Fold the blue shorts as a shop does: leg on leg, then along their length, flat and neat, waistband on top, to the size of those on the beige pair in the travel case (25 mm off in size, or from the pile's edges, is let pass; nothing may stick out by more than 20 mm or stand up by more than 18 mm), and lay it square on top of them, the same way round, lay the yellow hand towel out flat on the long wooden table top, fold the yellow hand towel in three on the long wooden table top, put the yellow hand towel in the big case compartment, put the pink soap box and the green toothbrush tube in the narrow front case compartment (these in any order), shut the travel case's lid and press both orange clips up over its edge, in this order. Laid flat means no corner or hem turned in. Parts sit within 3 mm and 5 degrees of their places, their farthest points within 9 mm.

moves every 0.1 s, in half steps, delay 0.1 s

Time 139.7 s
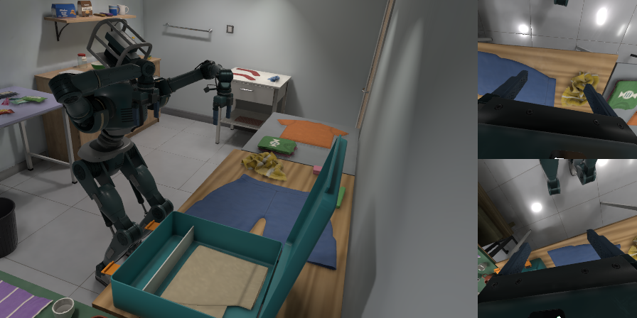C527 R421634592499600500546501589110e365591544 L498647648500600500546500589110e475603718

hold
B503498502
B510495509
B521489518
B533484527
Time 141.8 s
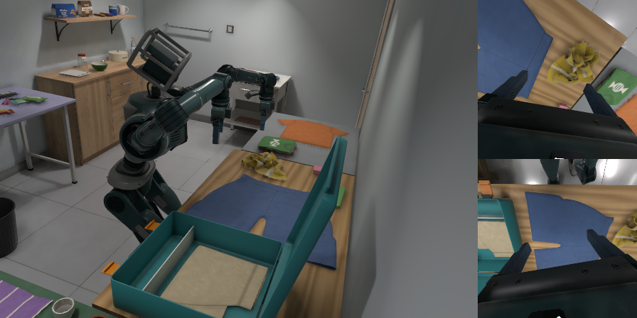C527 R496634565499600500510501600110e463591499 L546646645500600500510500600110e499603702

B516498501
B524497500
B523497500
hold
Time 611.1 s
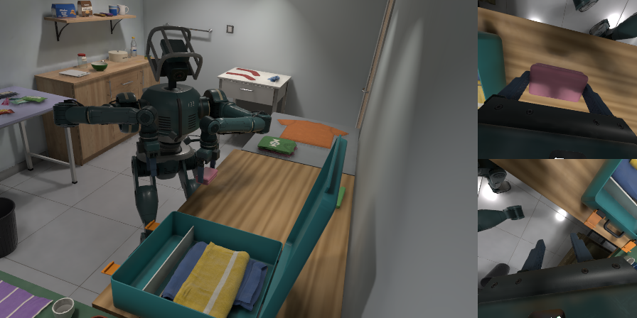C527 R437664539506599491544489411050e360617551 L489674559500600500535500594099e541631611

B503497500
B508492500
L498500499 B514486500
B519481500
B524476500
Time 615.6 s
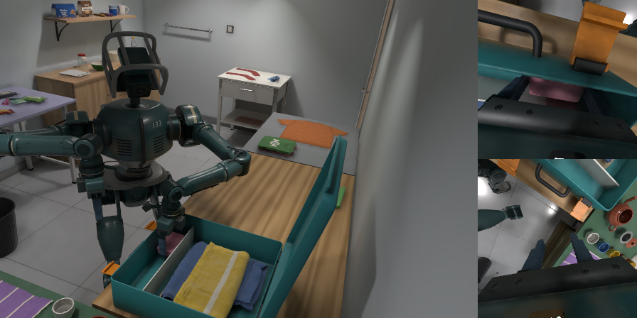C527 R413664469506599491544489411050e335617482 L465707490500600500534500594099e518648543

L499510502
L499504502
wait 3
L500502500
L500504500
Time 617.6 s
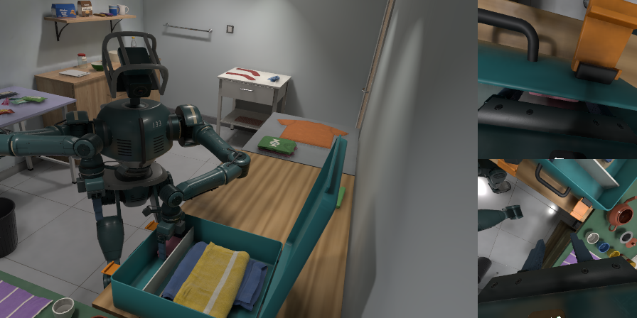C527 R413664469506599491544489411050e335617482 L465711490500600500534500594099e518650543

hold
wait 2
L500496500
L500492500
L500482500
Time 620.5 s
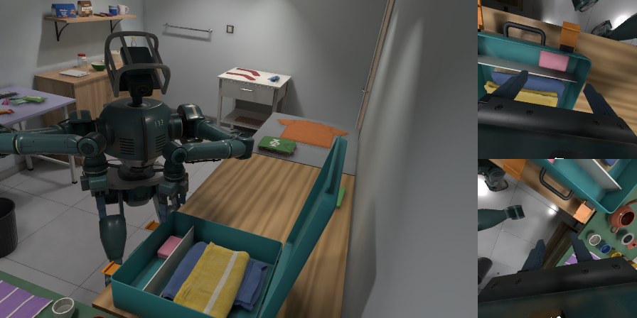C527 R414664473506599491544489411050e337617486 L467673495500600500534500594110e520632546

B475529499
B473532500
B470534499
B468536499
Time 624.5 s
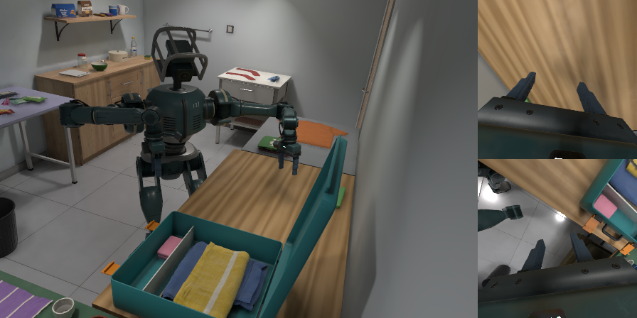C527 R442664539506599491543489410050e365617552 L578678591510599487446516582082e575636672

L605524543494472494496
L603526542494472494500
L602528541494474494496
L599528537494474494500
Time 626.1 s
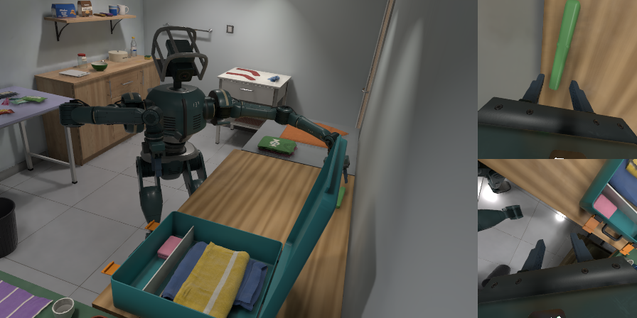C527 R442664539506599491543489410050e365617552 L646700614531594486414534539050e575642675

L500500500500500500500
hold
hold
hold
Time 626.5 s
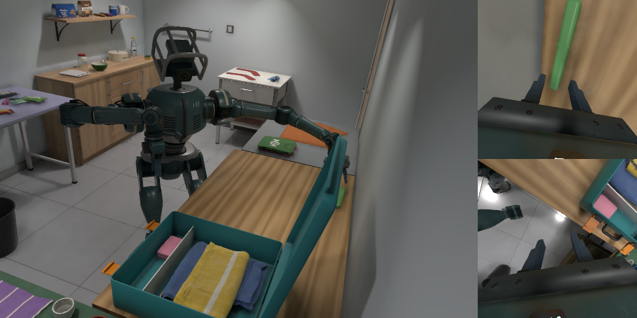C527 R442664539506599491543489410050e365617552 L646700614531594486414534538046e575642675

hold
L499500497
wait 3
L500502500
L503506499502500501500
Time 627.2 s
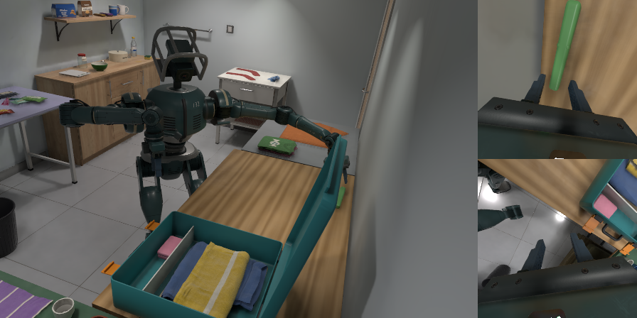C527 R442664539506599491543489410050e365617552 L645700614531594486414534539046e575642675

L505510499502500504500
L505512499
L504510500501500503500
L504510500501500503500
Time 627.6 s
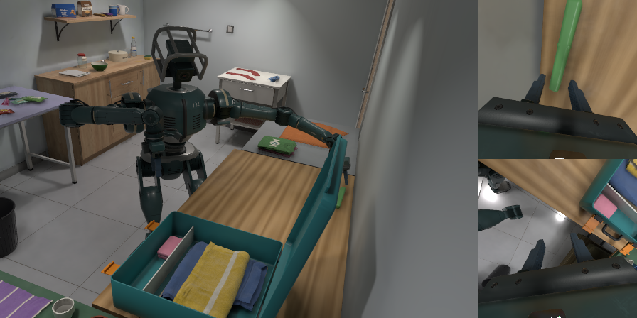C527 R442664539506599491543489410050e365617552 L646702614530595487414533539046e575643672

L504510500501498503500
L505512499501498503497
L505512499502500504500
L505512499
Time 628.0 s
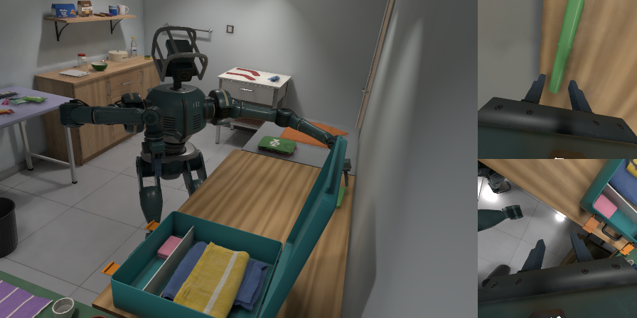C527 R442664539506599491543489410050e365617552 L647704614528595487413531538044e575643669

L503510499502500504500
L504510500
L503510499
L504512498
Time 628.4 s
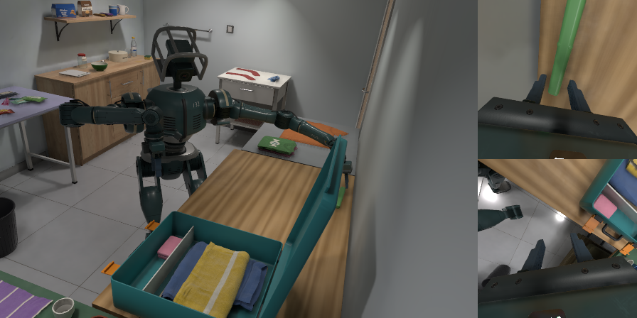C527 R442664539506599491543489410050e365617552 L648706614525596488412528539043e575645665

L503512499
L503512499
L503512499
L505512499
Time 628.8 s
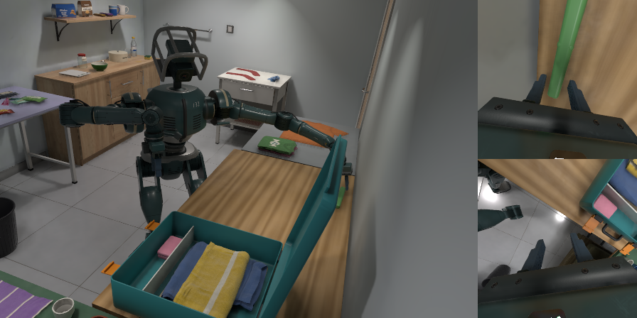C527 R442664539506599491543489410050e365617552 L649709613525596488412528539043e575646664

L504512498
L503510499
L503510499
L503510499
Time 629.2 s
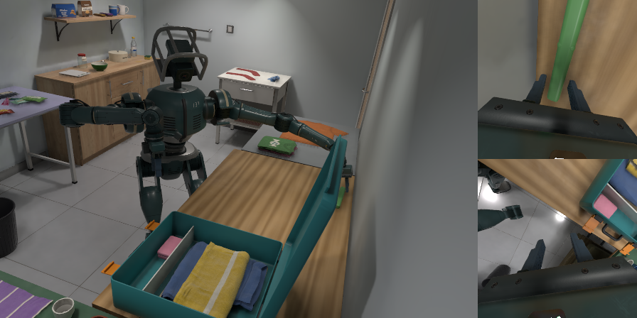C527 R442664539506599491543489410050e365617552 L649711613525596488412528539043e574647661

L501510498
hold
L500502500
hold
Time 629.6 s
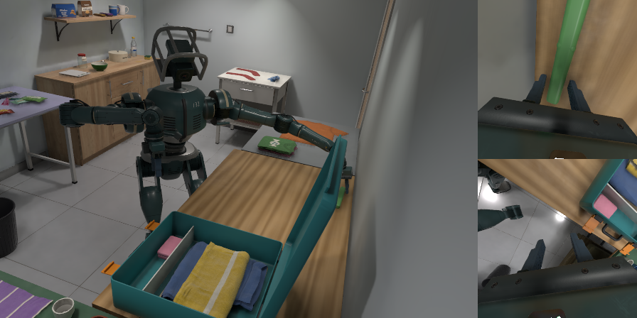C527 R442664539506599491543489410050e365617552 L650713613525596488412528539043e574648660

hold
L502500501500500500495
hold
L500500500500500500495
L498500499500500500495
L500500500
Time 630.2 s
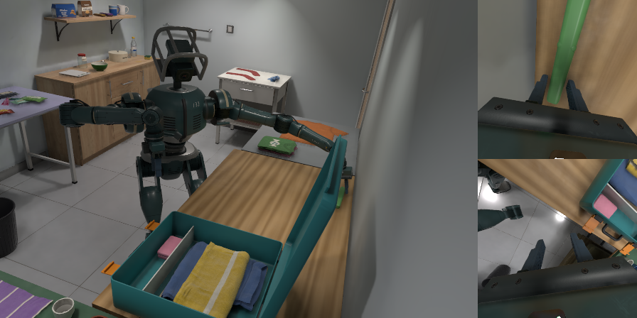C527 R442664539506599491543489410050e365617552 L650713613525596488412528539037e574648660

L500500500500500500495
hold
L500502500500500500495
hold
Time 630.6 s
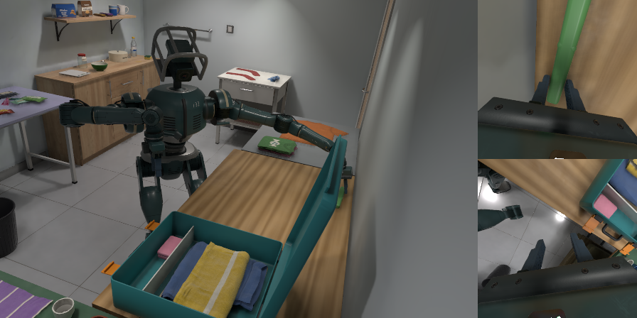C527 R442664539506599491543489410050e365617552 L650713613526596488412528539030e574648660

L500502500502500501495
hold
hold
hold
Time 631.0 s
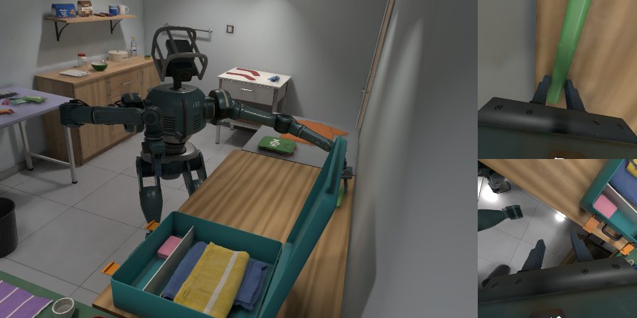C527 R442664539506599491543489410050e365617552 L650713613525596489412527539030e574648659

hold
L500492500
L497478501
L492462502498500499505
L486452501498498499505
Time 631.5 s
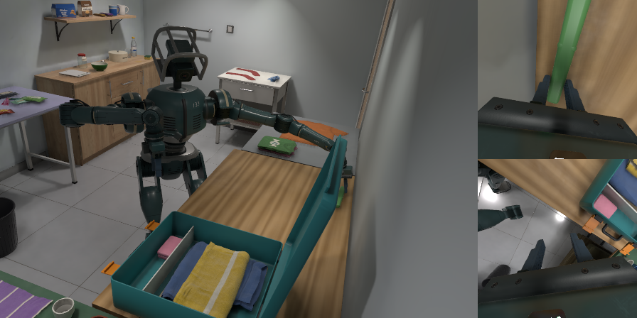C527 R442664539506599491543489410050e365617552 L650711613525596489412527539029e574647660

L478450501
L472452499501500503500
L458454496
L443452489502500504500
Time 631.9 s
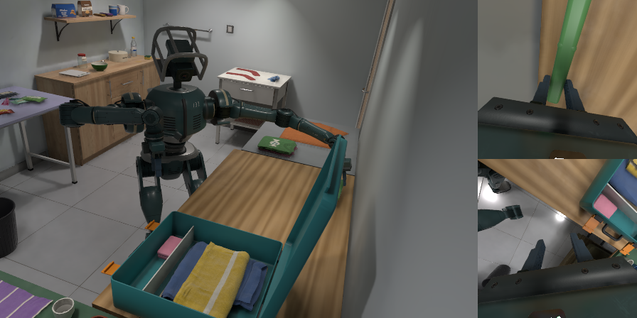C527 R442664539506599491543489410050e365617552 L645701613525596489412528538029e575643669

L427454486501498505500
L414454483501498505500
L405458479
L398460475501500505500
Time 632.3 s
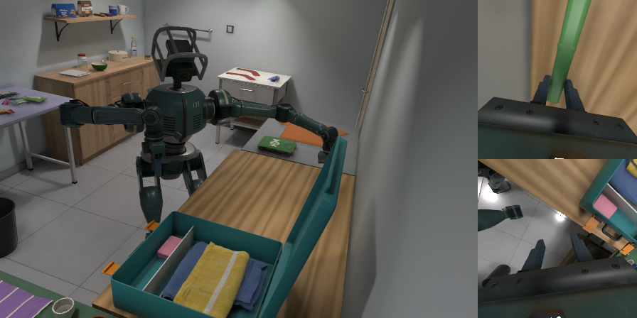C527 R442664539506599491543489410050e365617552 L631692611523597490411525538029e575639677

L395464473501498505500
L396468471501498505500
L400474472501498505500
L403478471500500507500
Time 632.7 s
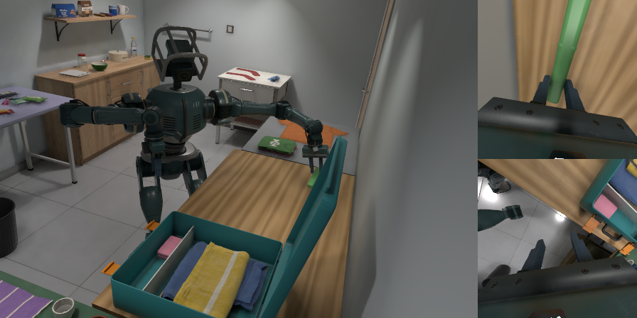C527 R442664539506599491543489410050e365617552 L610684605521597492410523537029e575638681

L405482468502500508500
Re500502500 L406482466503498507500e503490472
L404482465503498507500
L404482465501498505500
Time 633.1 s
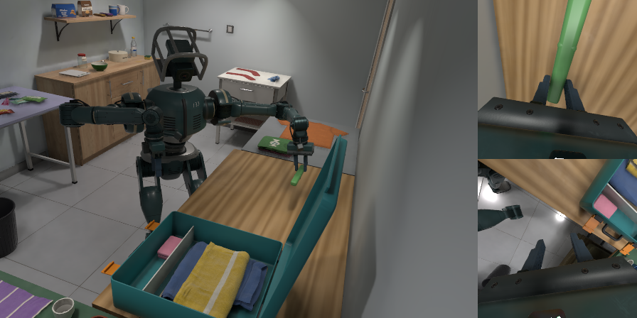C527 R442664539506599491543489410050e365617552 L590680599517598493409518537029e575637677

L404486462501500505500
L404488462501500505500
L402486461503498507500
L403486459502498508500
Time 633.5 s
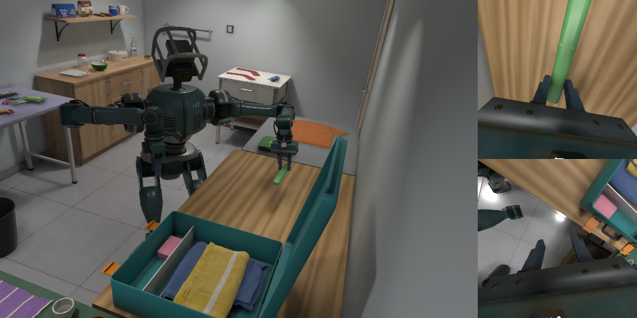C527 R442664539506599491543489410050e365617552 L570677592514599495408515537029e575636667

L404490458
L404492458501500505500e487490429
L404494458501498505500e481488423
L407496457503498507500e479490426
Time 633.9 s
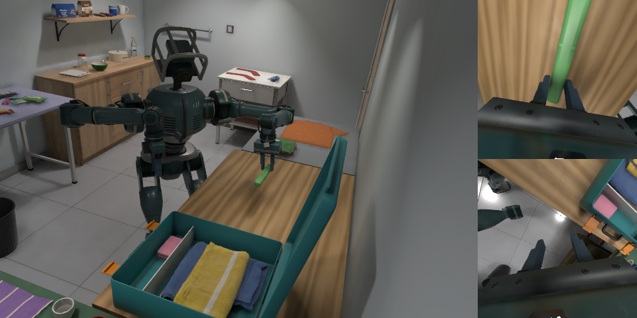C527 R442664539506599491543489410050e365617552 L550674583510599496407511536029e573635653

L410498459503498507500
L410498459500500507500
L410500459500500507500
L411500457501500505500
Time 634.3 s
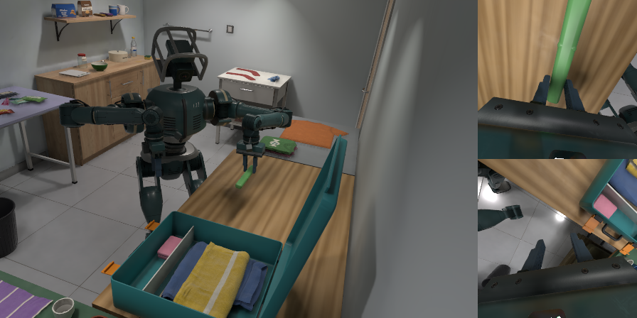C527 R442664539506599491543489410050e365617552 L531674574506600498407507535029e568633637

L412500456501500505500
L414500457501500505500
L414502457501500505500
L414502457501498505500
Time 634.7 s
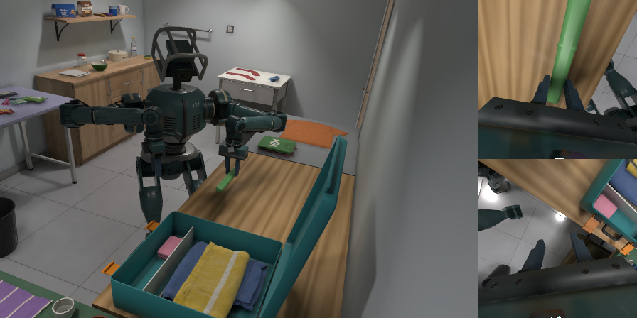C527 R442664539506599491543489410050e365617552 L512674565502600499406502535029e559633622

L417504456500498507500
L420504458500500507500
L433504464
L451502473501500503500
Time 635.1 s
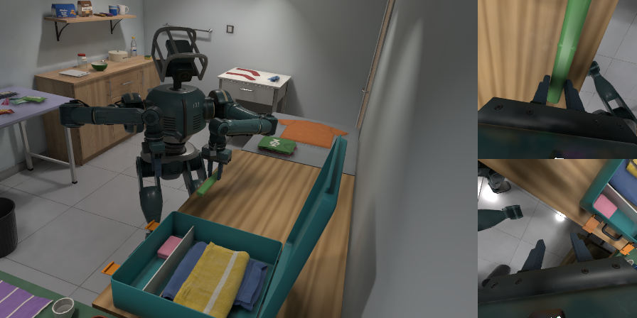C527 R442664539506599491543489410050e365617552 L495674557498600501406498534029e547633610

L476502485
L493500496
hold
hold
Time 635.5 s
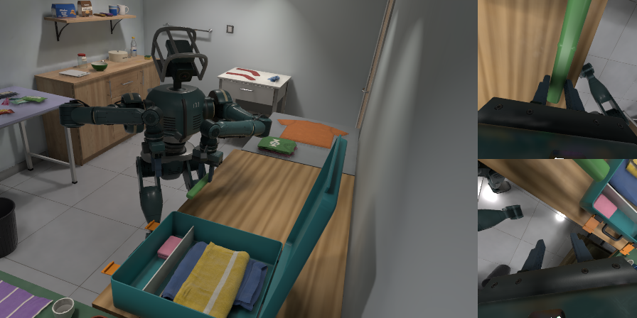C527 R442664539506599491543489410050e365617552 L488675553497600501406497534029e541633605

hold
B502497500
B506493500
B511489500
B515485500
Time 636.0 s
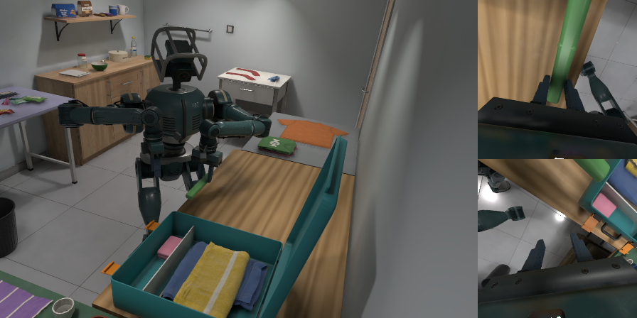C527 R441664537506599491543489410050e364617551 L487675551497600501406497534029e541633604

B519480500
B522476500
B526472500
B529469500
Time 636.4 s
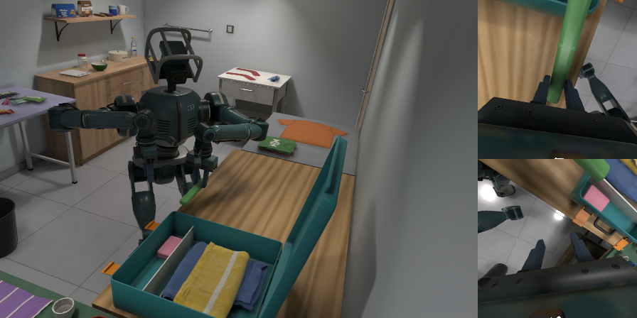C527 R437664526506599491543489410050e360617541 L483675540497600501406497534029e537633594

B531466500
B533464500
B535463500
B536462500
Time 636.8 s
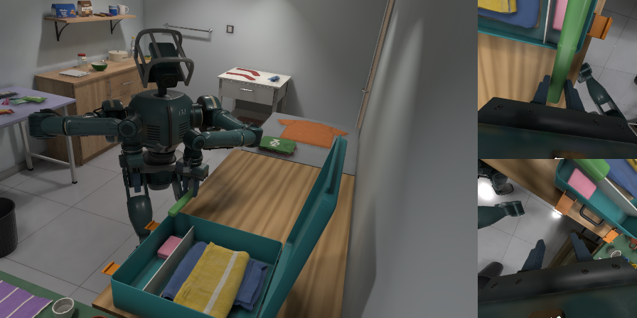C527 R429664508506599491543489410050e353617523 L475675522497600501406497534029e529633577

B536461500
B536460500
B536461500
B535463500
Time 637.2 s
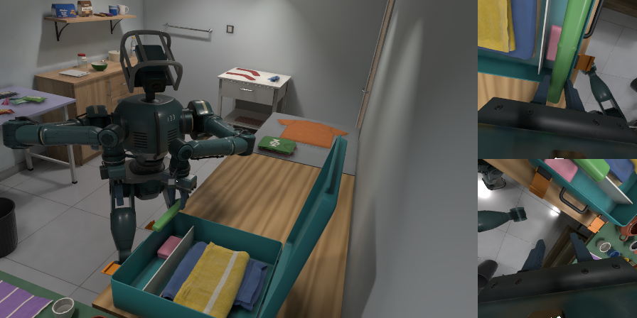C527 R422664490506599491543489410050e345617503 L468675504497600501406497534029e521633556

B533465500
B531466500
B529469500
B526472500
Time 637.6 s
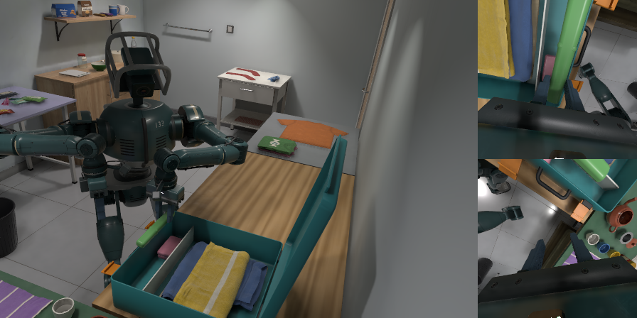C527 R413664468506599491543489410050e337617484 L459675482497600501406497534029e513633537

B522476500
B518480500
B514485500
B510489500
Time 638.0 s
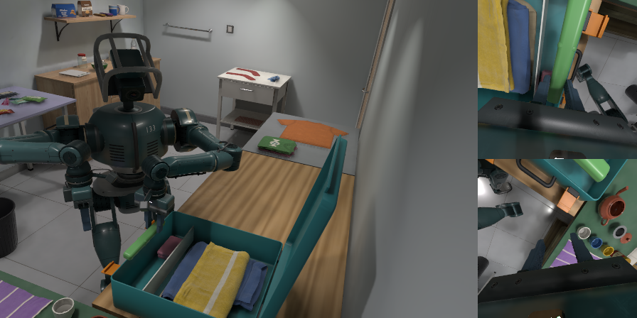C527 R408664456506599491543489410050e331617470 L454675470497600501406497534029e508633524

B506494500
hold
hold
hold
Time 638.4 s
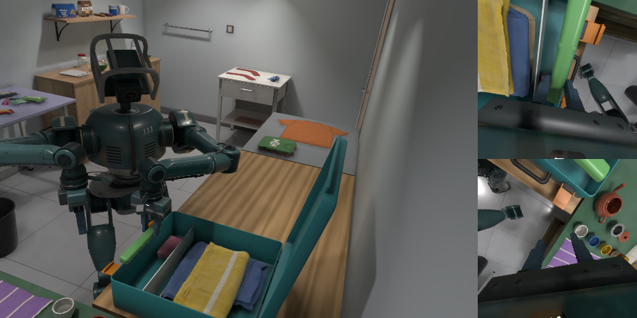C527 R407664453506599491543489410050e330617466 L453675467497600501406497534029e506633520

hold
hold
L502506497
L504514490502500501500
L504526486504500500500
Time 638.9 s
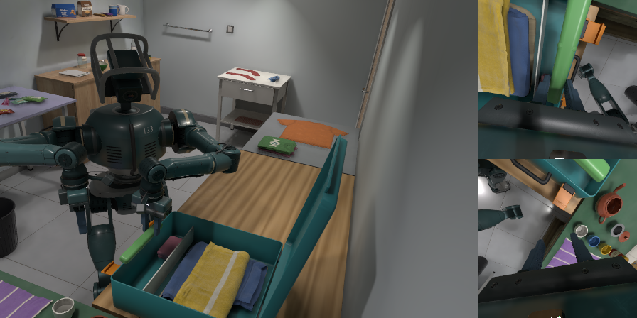C527 R407664453506599491543489410050e330617467 L454675467497600501406497534029e507633520

L503534483504500500500
L504538486506500501500
L502542492506500501500
L499544497506500501500
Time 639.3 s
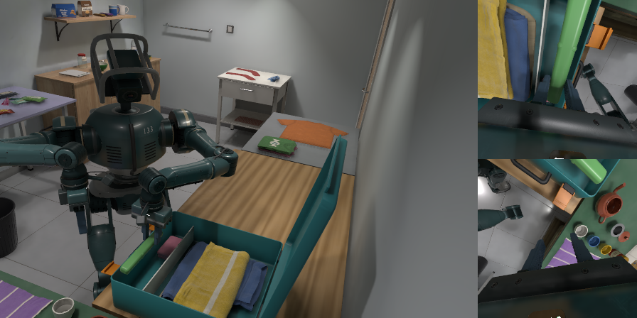C527 R407664453506599491543489410050e330617467 L454681464496600505406495534029e504637518

L498546499505500503500
L498548499505500503500
L498546499505500503500
L498542499505502503500
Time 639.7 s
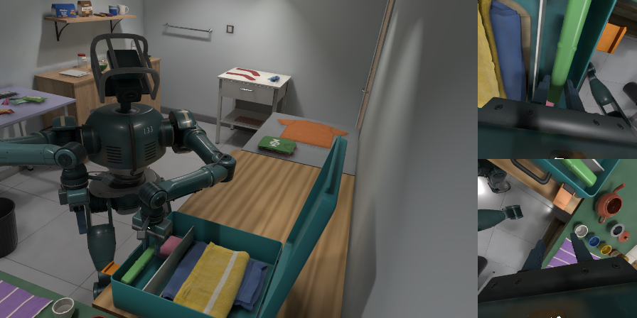C527 R407664453506599491543489410050e330617467 L454691464494599509406492534029e503642518

L498538499505502503500
L498536499505500503500
L500530500505500503500
L499524502505500503500
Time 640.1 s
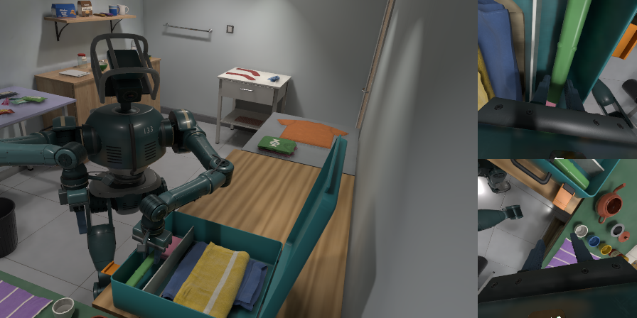C527 R407664453506599491543489410050e330617467 L454700463492599513407488534029e502646517

L500516500
L500508500
hold
hold
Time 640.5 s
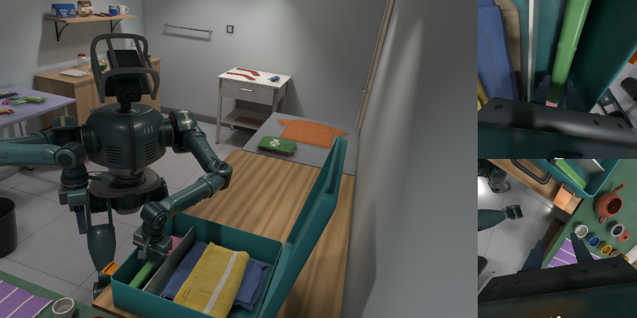C527 R407664453506599491543489410050e330617467 L454703464491598516407486534029e501648517

hold
L500500500
hold
L502500501
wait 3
L499502502
hold
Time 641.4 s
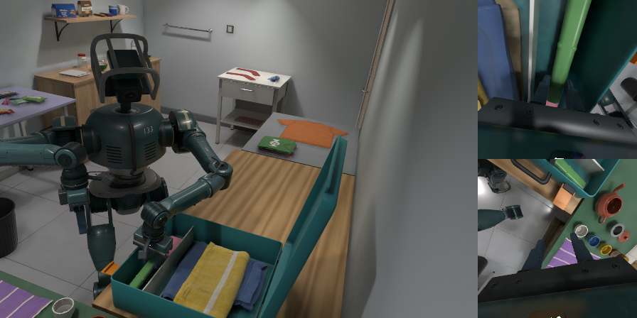C527 R407664453506599491543489410050e330617467 L454703464491598516407486534029e501648517

L500504500
L498506499
L498508499
L500508500
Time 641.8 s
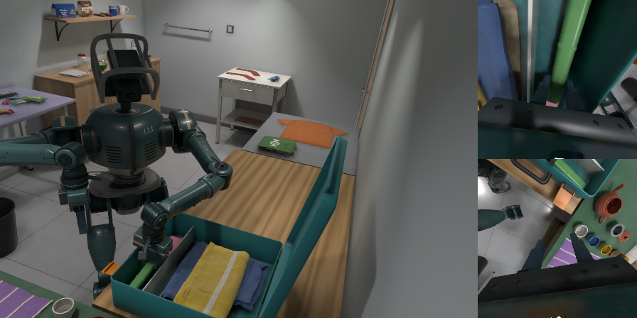C527 R407664453506599491543489410050e330617467 L454704464491598516407486534029e501649517

L500506500
L500506500
L500508500
L499508502
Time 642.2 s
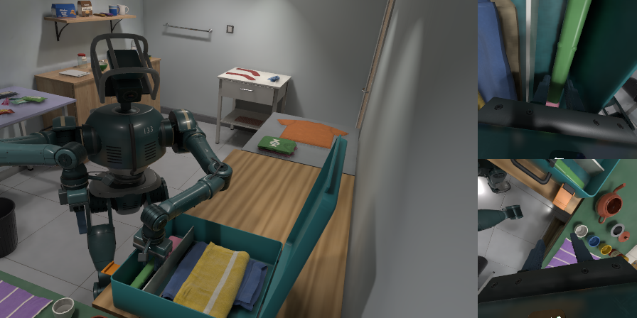C527 R407664453506599491543489410050e330617467 L454706464491598516407486534029e501649517

L499506502
L500504500
L500504500503500499500
hold
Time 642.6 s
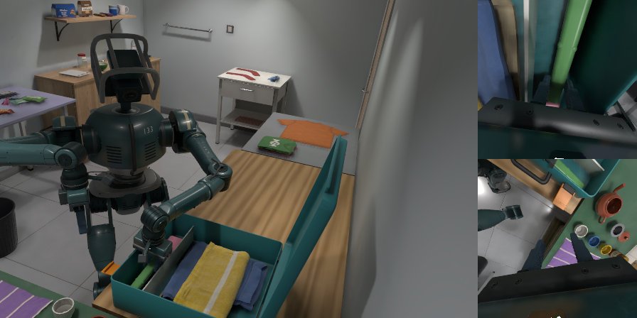C527 R407664453506599491543489410050e330617467 L454707464491598516407486534029e501650518

hold
L500500500500500500505
hold
hold
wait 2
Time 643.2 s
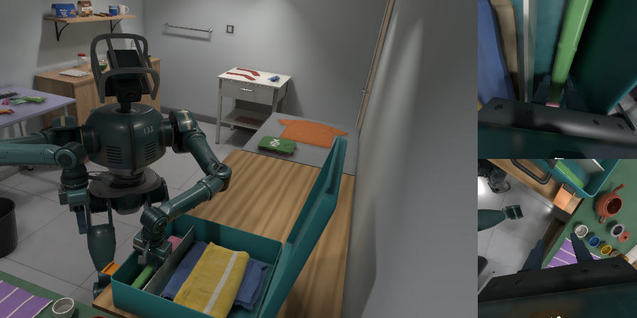C527 R407664453506599491543489410050e330617467 L454708464491598517407486533028e500650517

L500500500500500500510
L500500500500500500509
hold
hold
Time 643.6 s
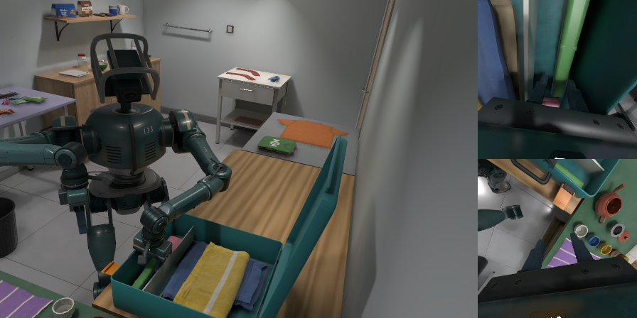C527 R407664453506599491543489410050e330617467 L454708464491598517407486533037e500650517

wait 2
R500496500 L500496500
R500484500e500484500 L500484500e500484500
R500468500e500466500 L500466500e500468500
R500454500e500454500 L500452500e502454501
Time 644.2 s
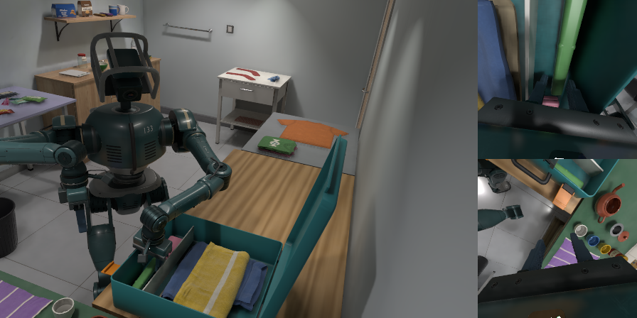C527 R407662453506599491543489410050e330616467 L454705464491598517407486533037e500649517

R500446500e502452501 L499446502e502450501
R500448500e500456500 L500450500e502454501
R500454500e500458500 L500454500e500456500
R500458500e500458500 L500460500e500458500
